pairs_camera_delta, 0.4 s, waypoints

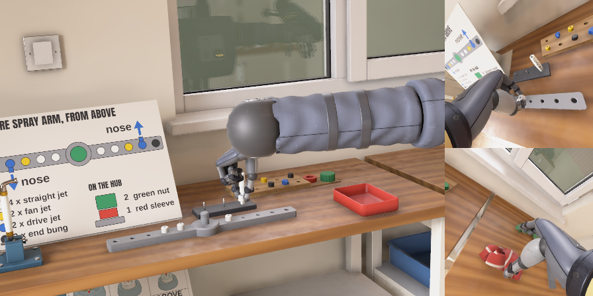R 674 -149 1515, 6 97 24, -18 -23 96, 96, tips 15 -12 123, 21 106 124, 4 106 125, -13 107 122, -28 104 102. L 44 103 1395, 5 97 24, 72 13 -68, 3, tips 15 -34 124, 16 -60 126, 7 -45 63, -10 -43 56, -22 -42 51. Base. Camera 1314, -6 -97 -24

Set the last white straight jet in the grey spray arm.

R: position x=+0 y=+0 z=+0 | L: position x=+1 y=+4 z=+2 grip=-3 thumb thumb_x=+1 thumb_y=-12 thumb_z=-4 index index_x=+2 index_y=+12 index_z=-4 middle middle_x=+0 middle_y=+0 middle_z=+0 ring ring_x=+0 ring_y=+0 ring_z=+0 little little_x=+1 little_y=+1 little_z=+0 | base forward=+0 left=+0 turn_left=+0.0
